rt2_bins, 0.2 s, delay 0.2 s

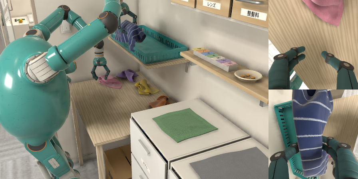R 505 3 500, 37 0 -93, -93 1 -37, 46, tips 0 -38 146, 12 25 146, -12 25 147. L 401 282 125, 0 0 -100, 87 -49 0, 44, tips 0 31 146, 12 -30 147, -12 -30 147. Base. Camera -54 -1410 868, 34 83 -43, 92 -39 -3

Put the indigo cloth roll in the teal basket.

0 128 128 128 128 128 128 193 128 128 128 128 128 128 128 128 128 128 128 128 128 128 128 166 128 128 128 128 128 128 128 128 128 133 129 128
